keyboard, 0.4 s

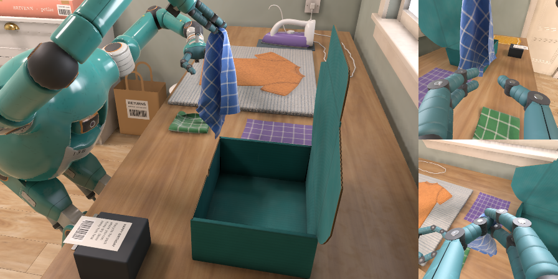R 22 244 931, 75 64 17, 23 0 -97, 0, tips 0 2 143, 12 2 146, -12 -8 142. L -30 420 1094, 12 26 -96, -99 1 -13, 30, tips 0 24 146, 12 -23 147, -12 -23 147. Base. Camera 1382, 0 53 85, 100 0 0

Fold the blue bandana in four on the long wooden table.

R> d3 s1 e3 L> d1 r1 s3
